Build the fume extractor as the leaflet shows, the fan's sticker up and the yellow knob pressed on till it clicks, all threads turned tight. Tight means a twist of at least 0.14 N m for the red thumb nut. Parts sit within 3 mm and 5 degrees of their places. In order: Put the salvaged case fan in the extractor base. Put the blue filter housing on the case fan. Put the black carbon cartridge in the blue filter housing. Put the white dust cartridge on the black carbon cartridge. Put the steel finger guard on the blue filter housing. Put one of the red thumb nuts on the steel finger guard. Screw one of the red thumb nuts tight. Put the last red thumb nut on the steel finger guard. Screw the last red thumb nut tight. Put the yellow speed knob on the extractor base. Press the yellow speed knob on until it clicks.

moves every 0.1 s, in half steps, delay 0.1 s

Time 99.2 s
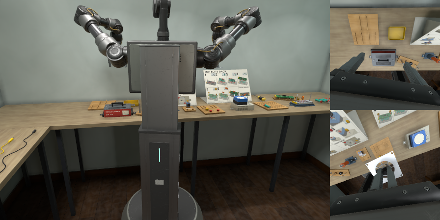C520 R593557638500600500600500502013e626478588 L409560650500600500600500493110e372476601

hold
hold
hold
hold
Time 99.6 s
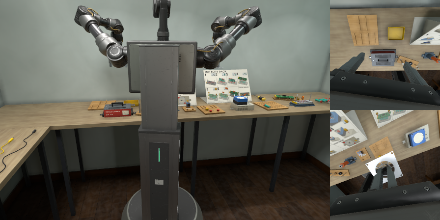C520 R593557638500600500600500501013e627478586 L409561650500600500600500493110e373476602

hold
R524518504
R549536507500502500500
R573556513
R586564516500504500500
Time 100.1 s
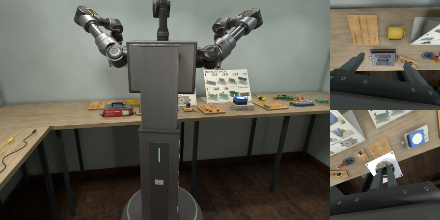C520 R598560639500600500600500501013e629481586 L409561650500600500600500493110e373476602

R593570515
R593570515e528544496
R591568516501502498500e522540498
R591568516503504499500e523550503
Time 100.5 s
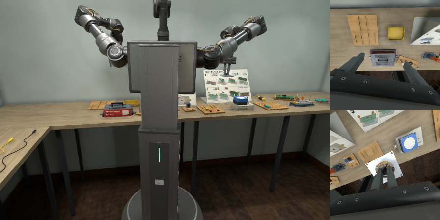C520 R614572642499600500600501499013e636490586 L410560650500600500600500493110e373476602

R588570517503504499500e524558506
R589572515501504498500e522566509
R584570516e514558512
R579568513500502500500e510556513
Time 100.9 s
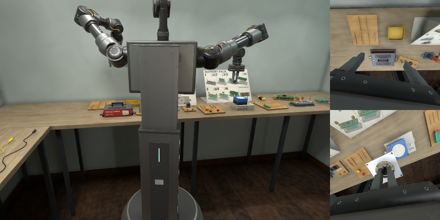C520 R634589646500600500600500496013e640502587 L409560650500600500600500493110e373476602

R560554512502502501500e508550512
R542540509
R526528506501502498500
R516520502
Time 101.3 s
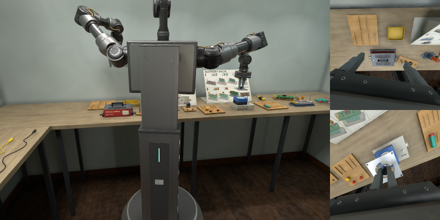C520 R647600648499600500600501495013e641512590 L409560650500600500600500493110e373476602

R507512503e502516501
R502508501e505520498
R500506500e503510497
R500504500e501502498
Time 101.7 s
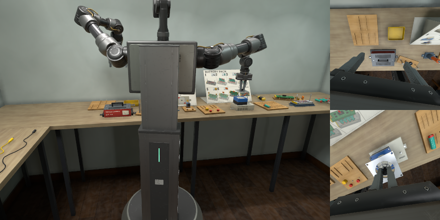C520 R650604649500600500600500494013e642515591 L409561650500600500600500493110e373476602

R500502500
hold
hold
hold
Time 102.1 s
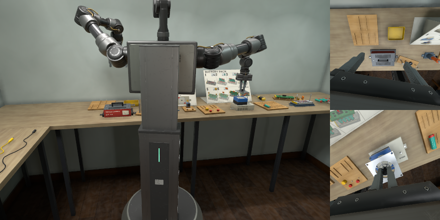C520 R650605649500600500600500494013e642516591 L409560650500600500600500493110e373476602

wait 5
R500506500
R499514502
R497522503502498501500
R496526505
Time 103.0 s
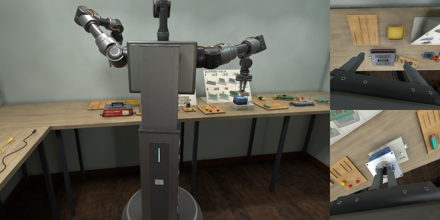C520 R650606649500600500600500494013e641516592 L409560650500600500600500493110e373476602

R497522503
R499516502
R500510500
R500508500
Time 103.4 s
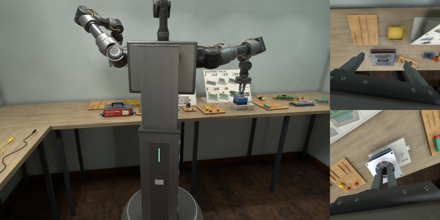C520 R649611650499600501600501495013e641519592 L409560650500600500600500493110e373476602

R498506499
R498508499
R501512498e503514499
R501514498e502518501
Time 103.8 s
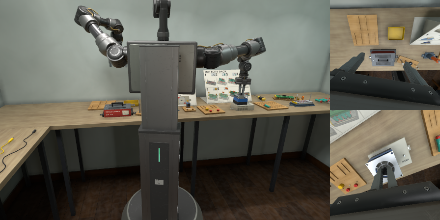C520 R649613650500600501600501495013e641520593 L409560650500600500600500493110e373476602

R501516498e502518501
R499516502
R500514500
R500508500
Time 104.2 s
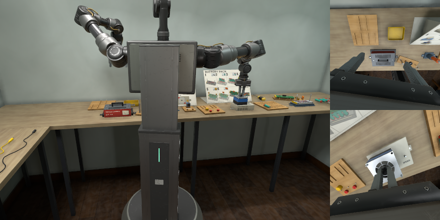C520 R649616650499600501600501495013e642523593 L409560650500600500600500493110e373476602

R500504500
hold
R500500500
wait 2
R500500500500500500514
hold
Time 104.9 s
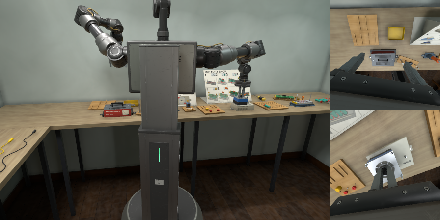C520 R649617650500600501600500495013e642524593 L409560650500600500600500493110e373476602

hold
hold
hold
hold
R493472497
